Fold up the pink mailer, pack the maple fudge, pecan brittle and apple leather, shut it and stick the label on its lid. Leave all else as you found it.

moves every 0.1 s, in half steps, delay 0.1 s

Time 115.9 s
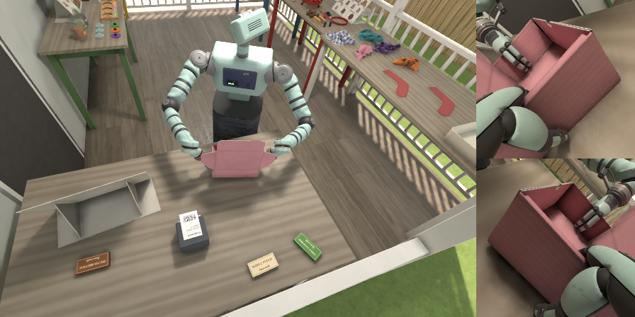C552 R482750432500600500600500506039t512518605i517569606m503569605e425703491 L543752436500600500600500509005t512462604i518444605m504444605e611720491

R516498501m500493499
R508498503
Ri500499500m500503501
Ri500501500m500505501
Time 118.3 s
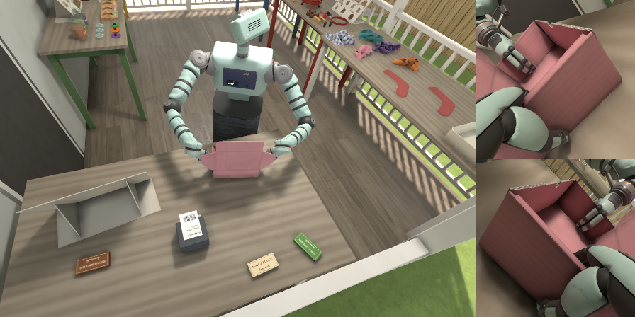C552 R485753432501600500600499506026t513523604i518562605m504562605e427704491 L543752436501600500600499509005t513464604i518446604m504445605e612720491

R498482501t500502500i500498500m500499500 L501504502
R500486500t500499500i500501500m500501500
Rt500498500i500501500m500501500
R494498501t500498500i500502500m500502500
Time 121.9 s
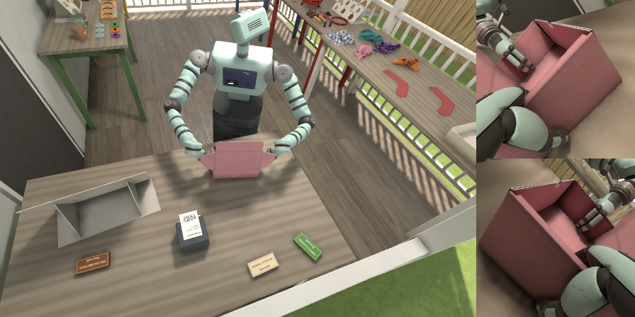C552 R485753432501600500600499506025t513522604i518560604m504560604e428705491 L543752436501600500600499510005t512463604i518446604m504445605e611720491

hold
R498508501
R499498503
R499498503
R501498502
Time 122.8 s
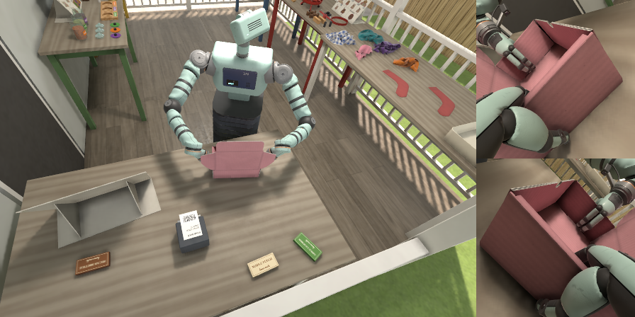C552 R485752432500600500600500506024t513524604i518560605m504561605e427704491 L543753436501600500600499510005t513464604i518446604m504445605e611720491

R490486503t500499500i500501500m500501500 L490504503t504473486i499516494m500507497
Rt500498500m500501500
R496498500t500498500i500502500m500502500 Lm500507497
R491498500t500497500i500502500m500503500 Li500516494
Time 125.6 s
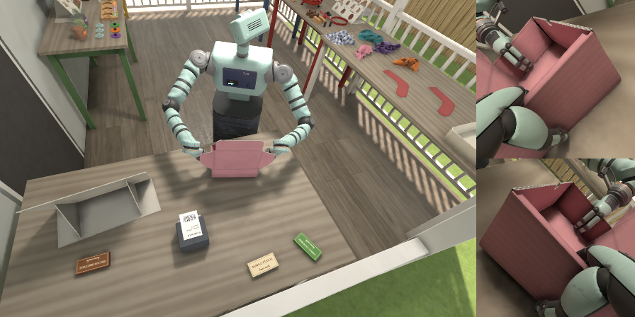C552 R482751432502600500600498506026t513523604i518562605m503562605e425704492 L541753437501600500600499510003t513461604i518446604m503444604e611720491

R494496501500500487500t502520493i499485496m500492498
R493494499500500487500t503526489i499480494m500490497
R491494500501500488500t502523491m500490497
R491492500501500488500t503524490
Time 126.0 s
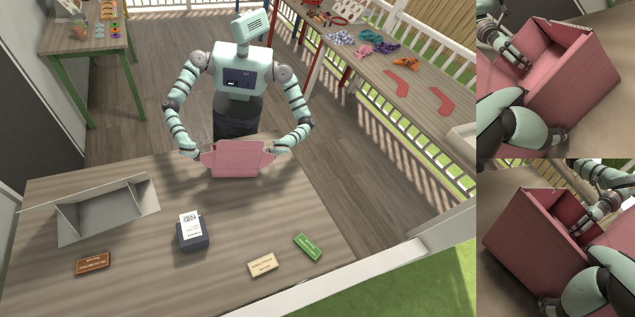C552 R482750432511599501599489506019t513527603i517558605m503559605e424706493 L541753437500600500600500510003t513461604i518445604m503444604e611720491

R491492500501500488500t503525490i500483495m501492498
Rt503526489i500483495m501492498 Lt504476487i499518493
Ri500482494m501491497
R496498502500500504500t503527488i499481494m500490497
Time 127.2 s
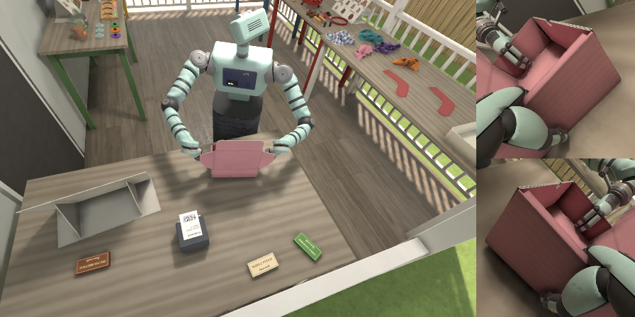C552 R481751432500600500600500506007t513532603i517551604m503552603e424702492 L541753437501600500600499510003t512461604i518446604m503445604e611721491

R501506502t502520491i500490497m500497500 Lt503480490i499514495m501506498
R501512502t502518492i500491497m500498500 Lt503482491i499512496m500505498
R501516502t502516493i501492498 Lt502483492m500504499
R501516502t502515494i500493498m500498500 Li500511496m500503499
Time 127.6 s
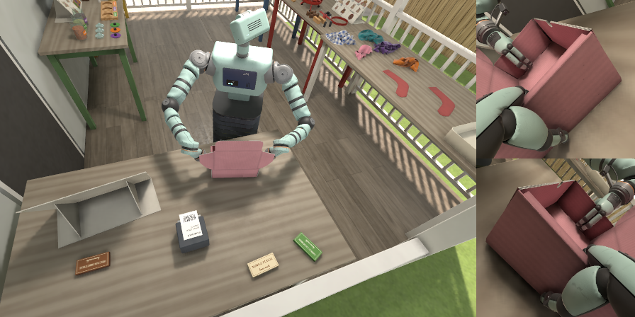C552 R481752432500600500600500506006t513532603i517551604m503552604e425704492 L541753437501600500600499510004t512463604i517446604m504445604e611720491

R499514503t501514494m500499500 L503500501t502483493i500510497
R499516503 L503498501t503484493i500509497
Rt501513495m500498499
Lm500502499
R498506501
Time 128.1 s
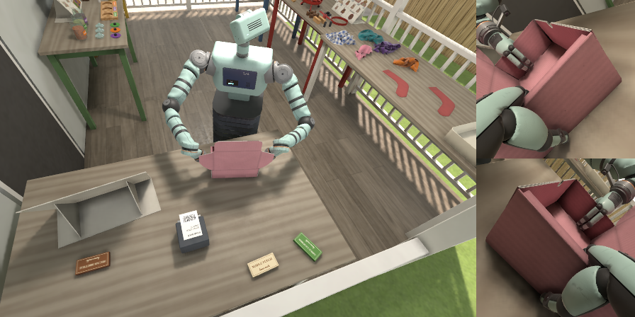C552 R481753432501600500600499506007t513532603i517550603m503552604e425704492 L542752437501600500600499510004t512463604i517446604m504445604e611720490

R498498501 Lt502485494
R499496503t501512495 Li500509497
hold
L501498502
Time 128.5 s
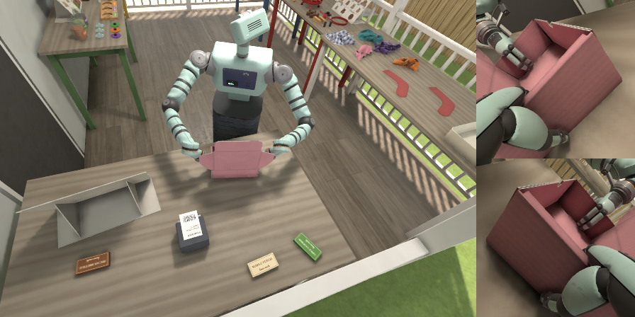C552 R481753432500600500600500506007t513532603i517551604m503552604e425704492 L542752437501600500600499510005t512463604i518446604m504445604e611720491

hold
Rt501509497i500494499 Lt502489495i500507498
Rt500503499i500498500m500499500 Lt501496499i500502500m500501500
Rt500499500i500501500m500501500 Lt500501500i500499500m500499500
Rt500499500m500501500 Lt500501500i500499500m500498500
Rt500498500i500502500m500502500 Lt500501500i500498500m500497500
Rt500497500i500502500m500502500 Lt500502500i500497500m500497500
Rt500492500i500506500m500506500 Lt500507499i500494500m500494500
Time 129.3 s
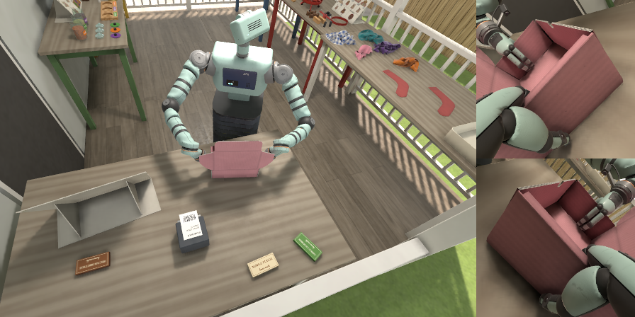C552 R481753432500600500600500506011t513530603i518554605m503554604e425704492 L542752437501600500600499510010t512466605i518444605m504443604e611720491

Rt500485501i500514501m500512501 Lt500521499i500488501m500489501
Rt500480501i500518501m500516501 Lt500524500i500483501m500484501
Rt500479501i500521500m500518501 Lt500524500i500481501m500481501
Rt500479500i500525498m500520500 Lt501520500i500481499m500481500
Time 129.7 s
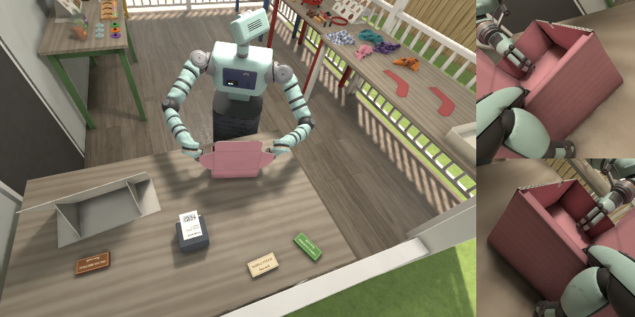C552 R481753432500600500600500506035t513518604i518565605m503565605e425703492 L542752437501600500600499510035t512481605i518433606m504432605e611720491

Rt500484500i500522497m501516500 Lt501518500m500484500
Rt500489499i500509499m501515499 Li500492499m500489500
Rt500494500i500498501m501510499 Li500495499
Ri500494502 Li500499500
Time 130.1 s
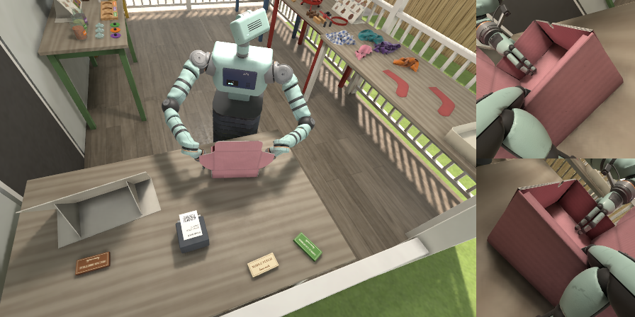C552 R481753432500600500600500506079t513496605i518591603m504585605e425703492 L542752437500600500600500510078t513504605i518414605m504412606e611720491

Ri500496501m500498500 Li500502501
R500492500m500495500 L501492502i500503501
R500460500m500495501 L501462502m500501500
R499424503 L501430502m500502500e506470481
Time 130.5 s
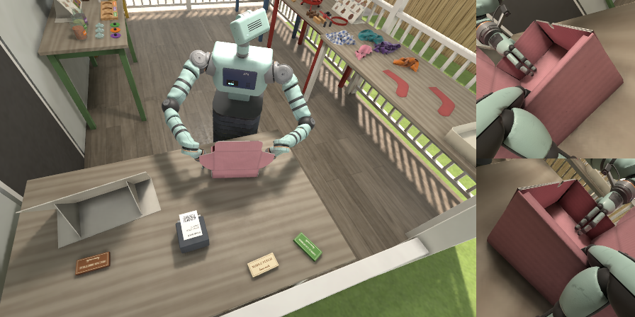C552 R481751432500600500600500506080t512494604i518585605m504587605e424702491 L542751437500600500600500510080t513506605i518415605m504410606e612719490

R497404504500504500500 L497410504m500503500e508460476
R492400506498508501500 L489402505500496500500m500504500e507452470
R479422508495518503500 L468422512500484500500m500504500
R468448512493530504500 L444446522500474500500
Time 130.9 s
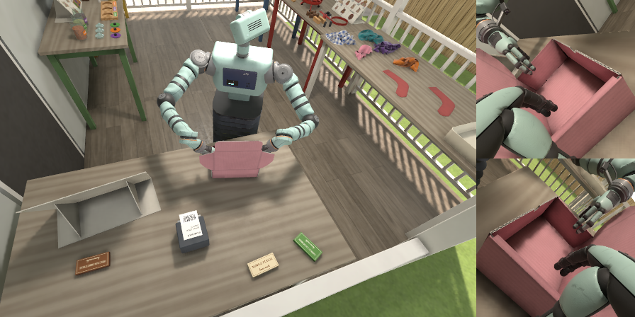C552 R479731432499600498600501501079t513494604i518585605m504585605e417692492 L540732437500600499599500513079t513506605i518415606m504413606e613710484

R464468514490534503500 L431466528500468500500
R464480514488534504500 L428482530498464501500
R464484514489536505500 L429488529498464501500e458502479
R465484511491536505500 L429488527498466501500e450502476
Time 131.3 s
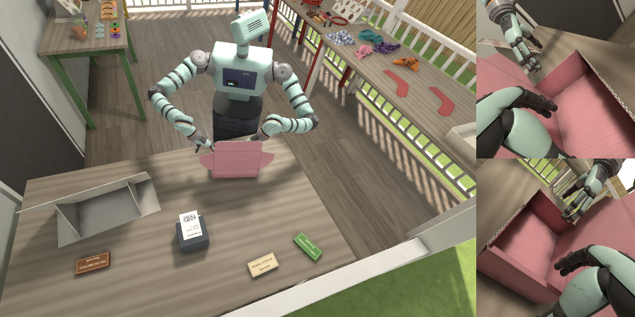C552 R471724435494599491597503474079t513494604i518585605m504585605e405688500 L525725443501600499593499538078t513506605i518415606m504415606e606708479

R466486513491534505500 L427490528498466501500e444496473
R464486514489534505500 L428490530500464500500e438490471
R463484512489534505500 L428488530500464500500e431486470
R466484513489534505500 L428488530497466499500e423484472
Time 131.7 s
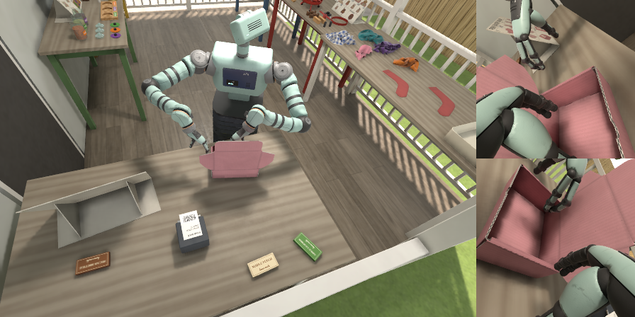C552 R464722437488598486587504452079t513494604i518585605m504585605e400685505 L510724448502600499581499559078t513506605i518415606m504415606e596706474

R466486513489536505500 L431488528497466499500
R466486513489536505500 L437488525498468501500
R466486513491534505500 L462492517498480501500
R468486512491532505500
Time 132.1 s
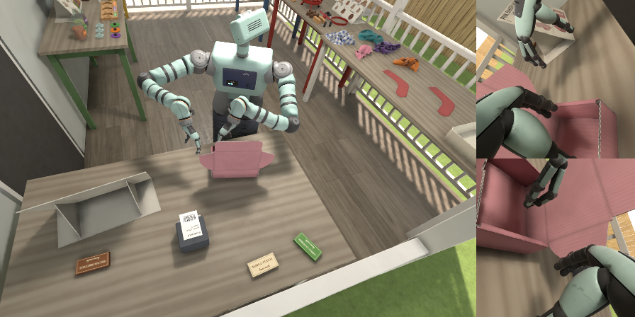C552 R456719439480596482571502429079t513494604i518585605m504585605e394680512 L495721454503600498563500578078t513506605i518415606m504415606e579702469

R483490506493520504500
L503498501
hold
hold
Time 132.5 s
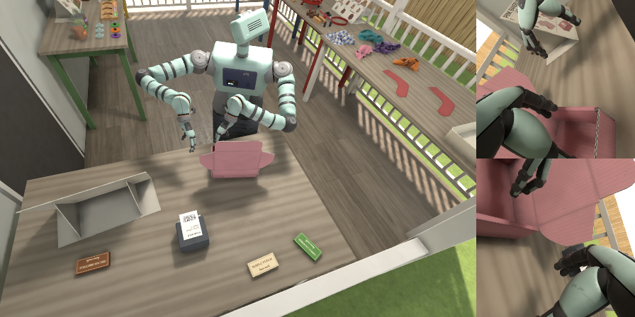C552 R451717440475595481559500419079t513494604i518585605m504585605e392679514 L493721454503600498561500579078t513506605i518415606m504415606e577701468

hold
Re505536497
Re512574496
Re521590494
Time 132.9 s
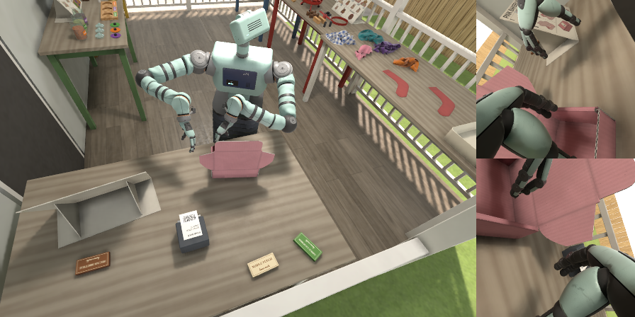C552 R451717440475595481559500419079t513494604i518585605m504585605e394686514 L493721454503600498561500579078t513506605i518415606m504415606e577701468

Re530594494
Re543596492
Re555596490
Re566594489
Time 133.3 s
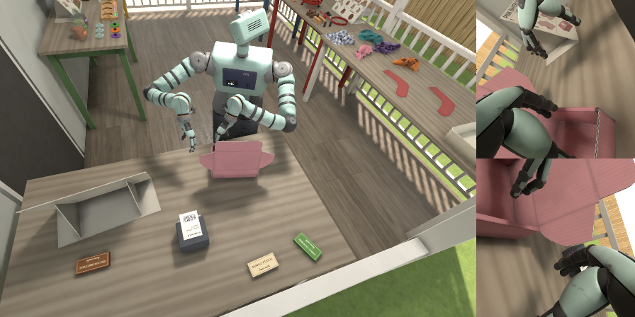C552 R451717440475595481559500419079t513494605i518585605m504585605e402708513 L493721454503600498561500579078t513506605i518415606m504415606e577701468

Re578588485
Re588580484
Re599570483
Re575544489
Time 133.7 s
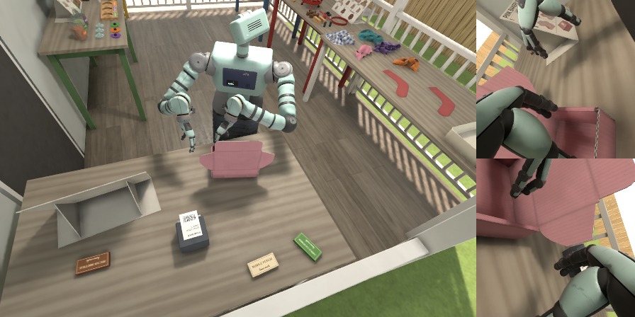C552 R451717440476595481559499419079t513494605i518585605m504585605e421726510 L493721454503600498561500579078t513506605i518415606m504415606e577701468

hold
hold
hold
Le490530512
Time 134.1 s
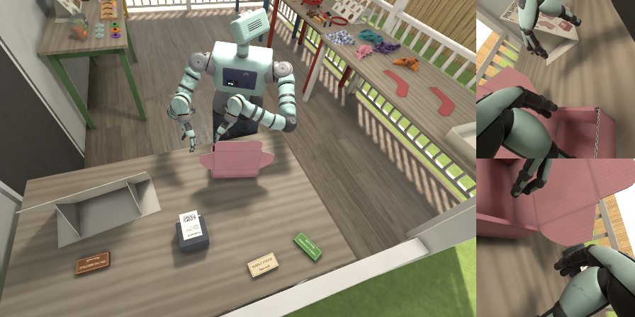C552 R451717440475595481559500419079t513494605i518585605m504585605e425728510 L493721454503600498561500579078t513506605i518415606m504415606e577701468

Le471570531
L501498502e455590545
Le443588556
Le436580564
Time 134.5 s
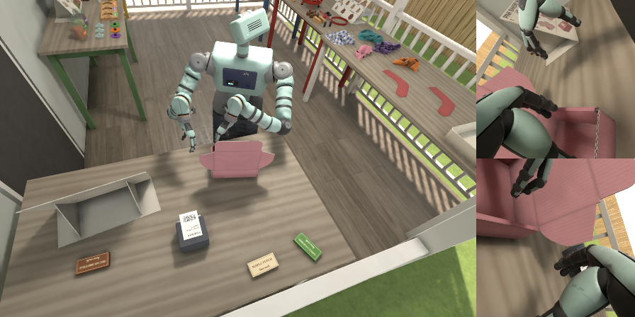C552 R451717440475595481559500419079t513494605i518585605m504585605e425728509 L493721454502600498561500579078t513506605i518415606m504415606e568718477

Le429570572
Le429556572
Le452530547
hold
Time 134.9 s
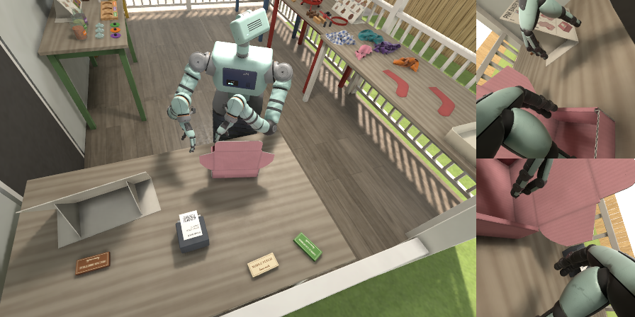C552 R451717440475595481559500419079t513494605i518585605m504585605e425727510 L493721454502600499561500579078t513506605i518415606m504415606e555730491

R501498502
hold
hold
B499501500
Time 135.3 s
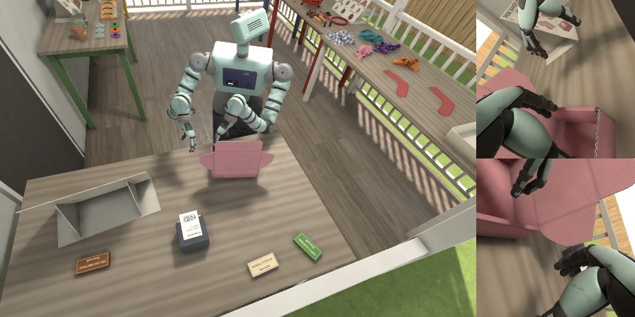C552 R451717440475595481559500419079t513494605i518585605m504585605e425727510 L493721454503600498561500579078t513506605i518415606m504415606e554730491

B494506499
B485514498
B477522497
B470529495
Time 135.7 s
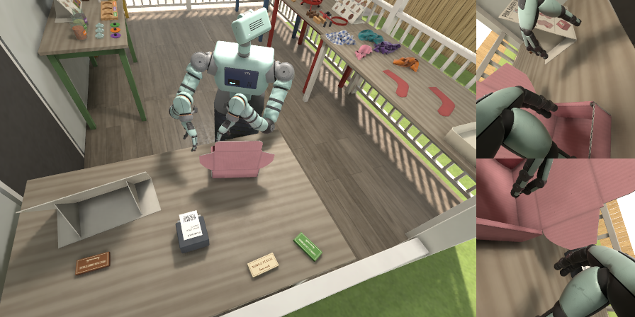C552 R456717445475595482559500419079t513494605i518585605m504585605e431727515 L499721459503600498561500579078t513506605i518415606m504415606e560730496

B464535494
B459540494
B456542494
B455543494
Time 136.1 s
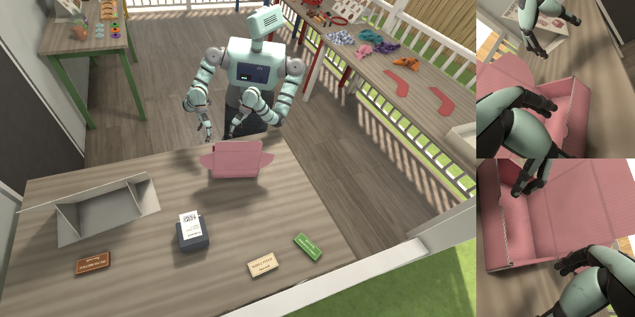C552 R472717460474595482557500418079t513494605i518585605m504585605e444727528 L514721473503600498563500578078t513506605i518415606m504415606e573730507

B455543494
B458541494
B462538494
B466533495
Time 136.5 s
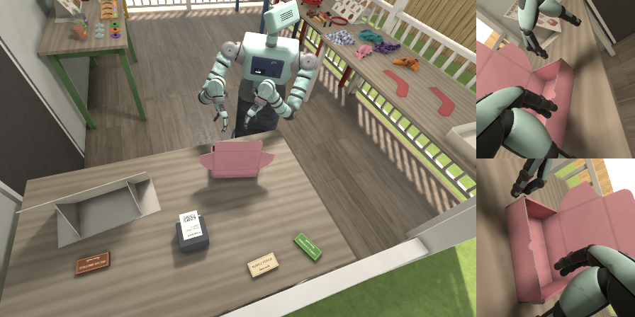C552 R491717478474595482556500417079t513494605i518585605m504585605e465727546 L534721490503600497564500577078t513506605i518415606m504415606e593730523

B473525496
B481518497
B490510499
B497505500
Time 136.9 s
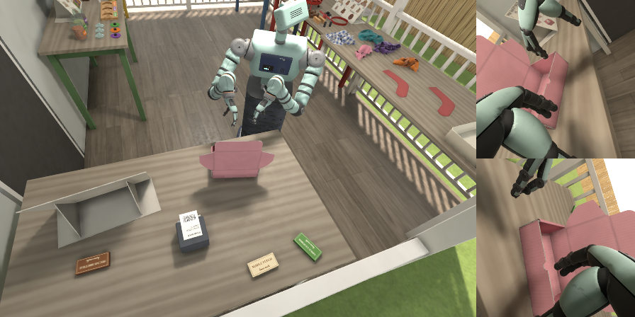C552 R502717488474595482555500416079t513494605i518585605m504585605e478727557 L545721500503600497565500576078t513506605i518415606m504415606e606730532

B502508499
B505517498
B507527497
B509536496
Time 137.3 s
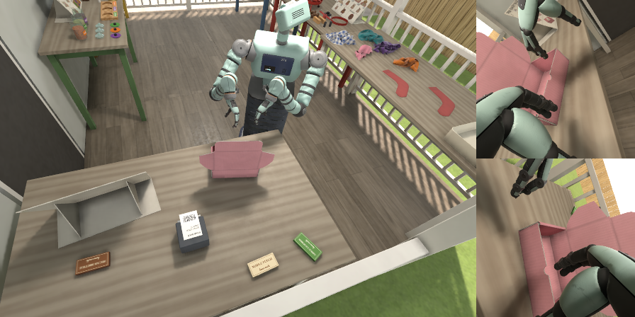C552 R505717485474595483554499416079t513494605i518585605m504585605e482727557 L548721497503600498565500576078t513506605i518415606m504415606e611730531

B510543495
B512550495
B514555495
B515560494
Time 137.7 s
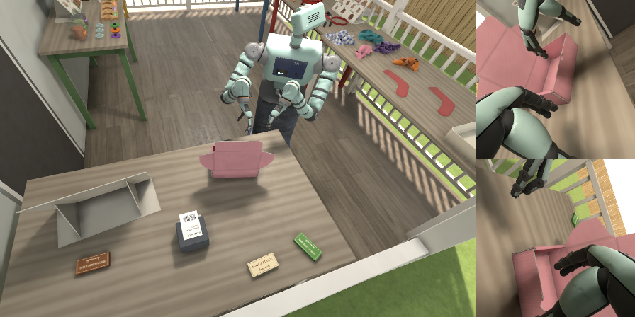C552 R523717478474595483553500415079t513494605i518585605m504585605e500727550 L566721489503600497566500575078t513506605i518415606m504415606e627730523

B515563493
B516564493
B516564494
B515563494
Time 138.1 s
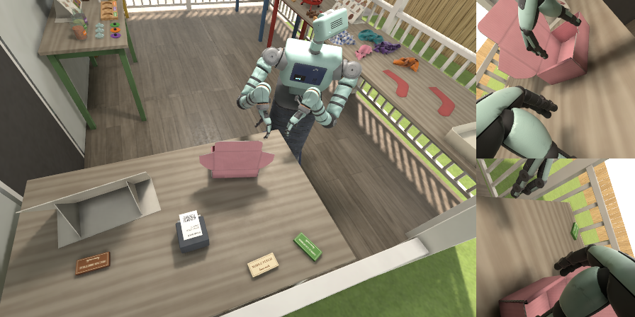C552 R548717467473595484551500414079t513494605i518585605m504585605e524727540 L591721477503600497568500573078t513506605i518415606m504415606e651730510

B514559494
B514555494
B512549495
B510542495
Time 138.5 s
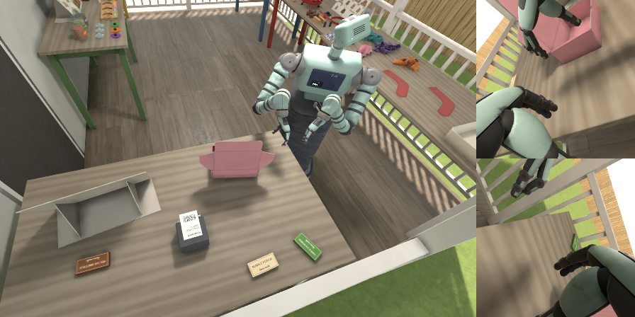C552 R572717455473595484550500413079t513494605i518585605m504585605e553727527 L615721464502600498569500572078t513506605i518415606m504415606e679730495

B508534496
B506525498
B504515499
B502506499
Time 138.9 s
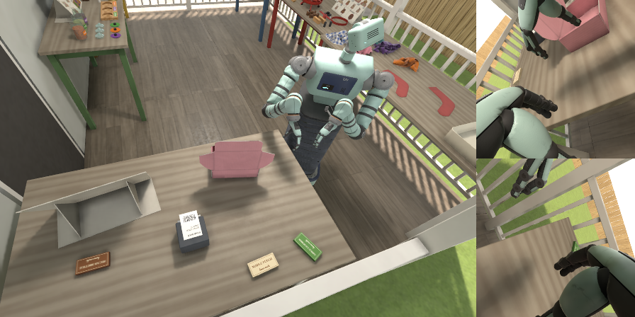C552 R581717450472595485549500413079t513494605i518585605m504585605e562727523 L625721460502600498570500571078t513506605i518415606m504415606e688730489

B504503499
B510505499
B518509498
B525513496
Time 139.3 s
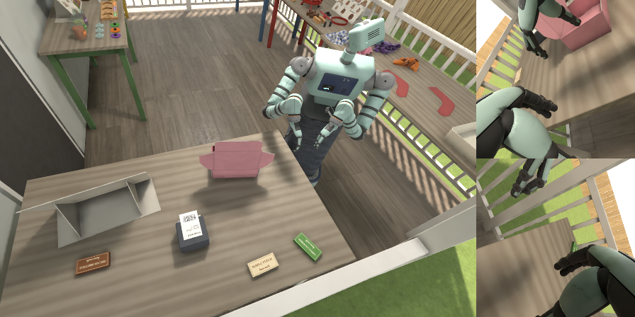C552 R581717446473595484549500413079t513494605i518585605m504585605e564727518 L625721455503600497570500571078t513506605i518415606m504415606e690730483

B532517495
B538520495
B544522494
B549525493
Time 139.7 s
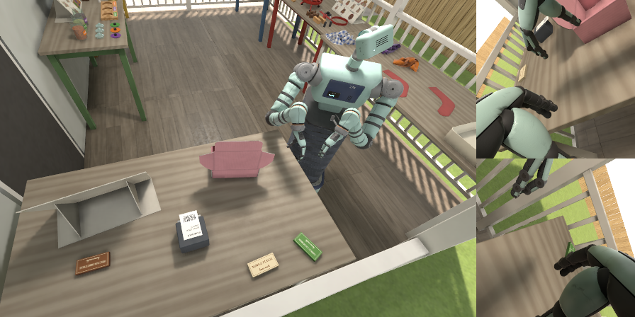C552 R584717429472595485547500412079t513494605i518585605m504585605e568727501 L628721437503600497571500570078t513506605i518415606m504415606e693730465

B553528493
B556529493
B559530492
B560532492
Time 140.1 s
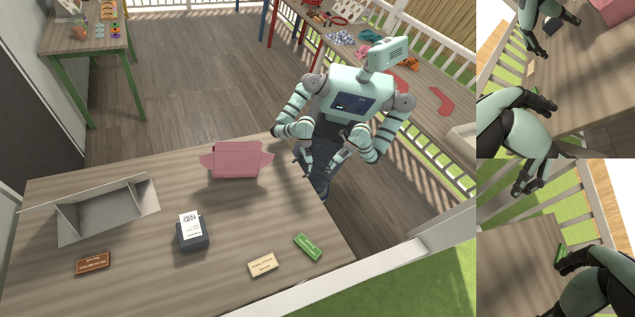C552 R587717403472595486545500411079t513494605i518585605m504585605e572727476 L631721410502600497573500568078t513506605i518415606m504415606e697730437

B560532492
B560531492
B559530492
B557530492
